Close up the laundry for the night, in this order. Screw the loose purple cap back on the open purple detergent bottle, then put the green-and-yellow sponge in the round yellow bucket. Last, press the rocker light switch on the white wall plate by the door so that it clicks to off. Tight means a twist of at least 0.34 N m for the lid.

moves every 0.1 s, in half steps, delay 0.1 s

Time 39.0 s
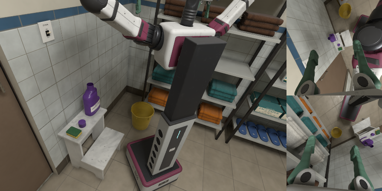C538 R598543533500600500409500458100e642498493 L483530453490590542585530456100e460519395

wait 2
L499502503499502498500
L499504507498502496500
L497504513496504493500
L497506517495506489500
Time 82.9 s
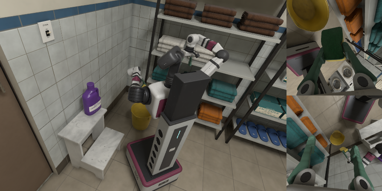C538 R598634533500600500409500458100e642589493 L529721570562578509556448564044e504677504

L547482526507502496500
L529490517506500499500
L513496509
L502498504
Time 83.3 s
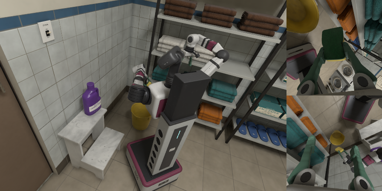C538 R598634533500600500409500458100e642589493 L539717575564576510557444560044e509665508

hold
hold
hold
hold
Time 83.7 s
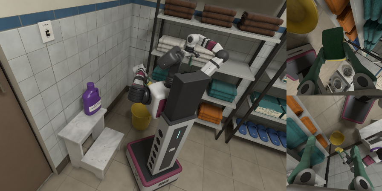C538 R598634533500600500409500458100e642589493 L540716576564576511557443560044e509665508

R500502500 L500502500
R500508500e500508500 L500508500e499514498
R500516500e500518500 L500516500e499524498
R500524500e500526500 L500526500e500528500
R500532500e500534500 L500532500e500534500
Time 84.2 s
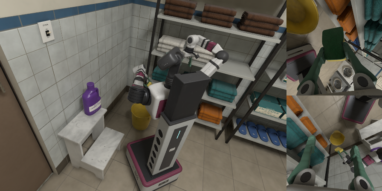C538 R598636533500600500409499458100e642591494 L540718576564576511557443560044e509667508

R499542498e502540499 L500540500e500540500
R499548498e504544503 L500548500e501536502
R500550500e504544504 L500552500e502528504
R500544500e504542503 L500544500e501532502
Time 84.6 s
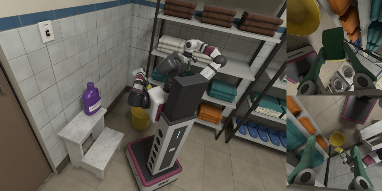C538 R597646533500600500409500458100e642600494 L540727575564576511557443560044e509675508

R500538500e500540500 L498538501e500538500
R499540498e500542500 L498540501e500538500
R499544498e500542500 L501542502e500540500
R500542500e500542500 L501542502e500542500
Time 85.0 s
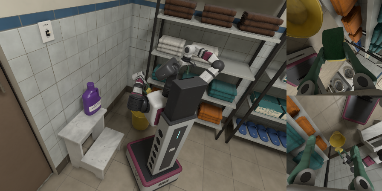C538 R597655533499600500409499458100e642609494 L540737575564576511557443560044e509683509

R500542500e500542500 L500542500e500544500
R500542500e501542502 L500542500e500544500
R500544500e503542501 L500544500e500542500
R500540500e500542500 L500542500e499544498
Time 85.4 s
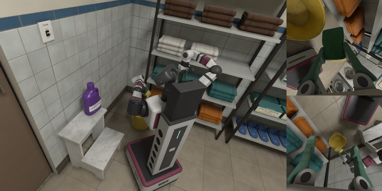C538 R597665533500600500409500458100e642619494 L540747576564576511557443560044e509693509

R500540500e500542500 L500540500e499544498
R500542500e500542500 L500542500e500542500
R500542500e500542500 L500542500e500544500
R500542500e500542500 L500542500e499544498
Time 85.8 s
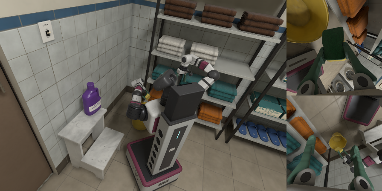C538 R598675533500600500409500458100e642629494 L540757576564576511557443560044e509703509

R499540498e500542500 L500542500e500544500
R499542498e502542499 L500542500e500542500
R500544500e503542501 L500542500e500540500
R500542500e503542501 L500542500e500540500
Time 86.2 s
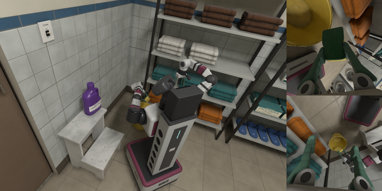C538 R597684533500600500409500458100e642638494 L540766575564576511557443560044e509712509

R500538500e500540500 L500540500e500540500
R500538500e500540500 L500538500e500542500
R500540500e500540500 L500538500e500542500
R500538500e500540500 L500538500e499544498
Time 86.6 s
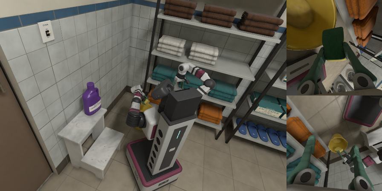C538 R598694533499600500409499458100e642647494 L540775576564576511557443560044e509722509

R500532500e496538497 L500532500e498548496
R499524498e496532496 L500524500e498546496
R499516498e498520496 L500516500e499530498
L500508500
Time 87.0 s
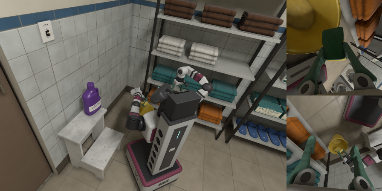C538 R598701533500600500409499458100e642656493 L540783576564576511557443560044e509732508

hold
R500502500
hold
hold
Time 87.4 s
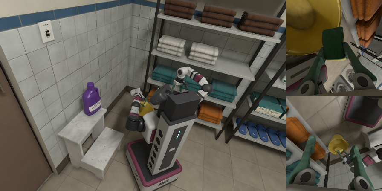C538 R597702533500600500409500458100e642656493 L540783576564576511557443560044e509732508

hold
R500504500 L500504500e498508496
R500514500e500514500 L500514500e499518498
R500524500e500526500 L500526500e499528498
R500534500e500534500 L500534500e500536500
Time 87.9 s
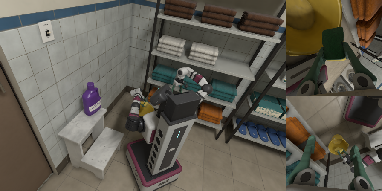C538 R598703533500600500409500458100e642658493 L540784576564576511557443560044e509734508

R500542500e503540501 L500542500e500538500
R500550500e504544504 L500550500e501532502
R500552500e504546504 L500552500e502528504
R500546500e503544501 L500544500e501536502
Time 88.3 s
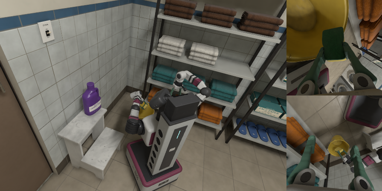C538 R598713533500600500409500458100e642667494 L540795576564576511556443560044e509742508

R500540500e500542500 L499538503e500542500
R499542498e500542500 L500544500e500542500
R499544498e502542499 L500544500e500540500
R500542500e503542501 L500542500e500540500
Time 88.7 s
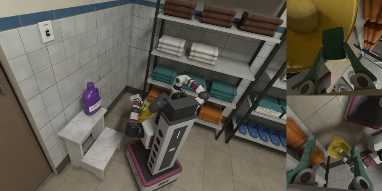C538 R597723533500600500409500458100e642677494 L540805576564576511557443560044e509751509

R500538500e500540500 L500538500e499544498
R500538500e500540500 L500538500e499544498
R500540500e500540500 L500540500e500540500
R500540500e500540500 L500540500e500540500
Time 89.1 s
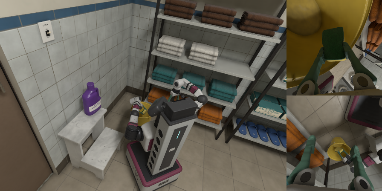C538 R597732533499600500409500458100e642686494 L540814575564576511557443560044e509760509

R500538500e500540500 L500540500e500542500
R500538500e500540500 L500540500e500540500
R500540500e500540500 L500540500e500540500
R500540500e500540500 L500538500e500540500
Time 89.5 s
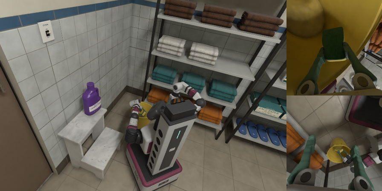C538 R598741533499600500409499458100e642695494 L540823575564576511557443560044e509769509

R500540500e500540500 L500538500e500540500
R500536500e499540498 L500536500e499544498
R499530498e496536496 L500530500e498552496
R499520498e496526496 L500520500e498540496
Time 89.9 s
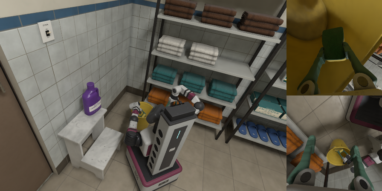C538 R598750533499600500409499458100e642704494 L540832576564576511557443560044e509779509

L500510500e499516498
hold
hold
hold
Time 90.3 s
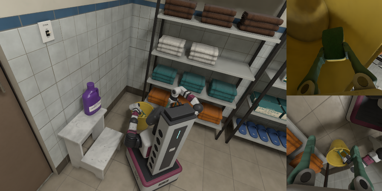C538 R597752533499600500409499458100e642707493 L540834576564576511557443560044e509784508

L500502500500500500535
hold
hold
hold
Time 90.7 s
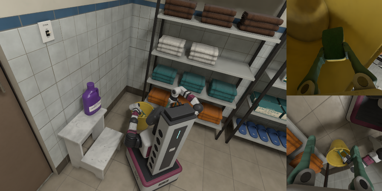C538 R597752533500600500409500458100e642707493 L540835576564576511557443560044e509783508

hold
hold
hold
hold
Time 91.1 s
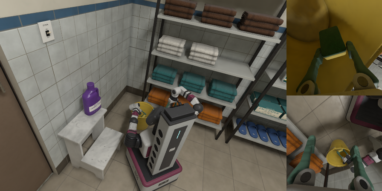C538 R597752533500600500409500458100e642707493 L540834576564576511557443560071e509783508

hold
hold
L500498500
L500492500
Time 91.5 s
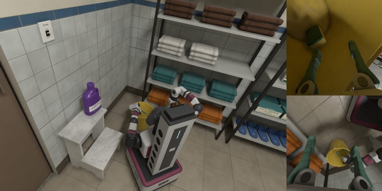C538 R597752533500600500409500458100e642707493 L540834576564576511557443560080e509783508

L500484500
L499472498
L499458498
L495442503502498499500
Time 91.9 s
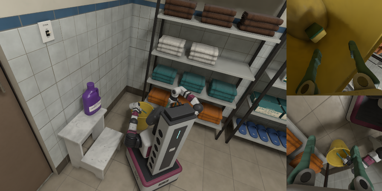C538 R597752533500600500409499458100e642707493 L540829576564576511557443560080e509785508

L486430507504496500500
L474422511506492499500
L464420514511488499500
L454418514513486500500
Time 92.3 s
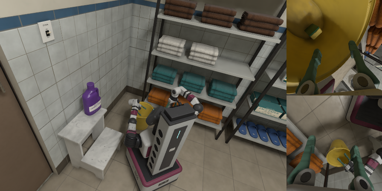C538 R598752533500600500409499458100e642707493 L535813578563575518553440560080e506786508

L446414514515484499500
L442412509518484500500
L442414505517484503500
L446422500514484502500
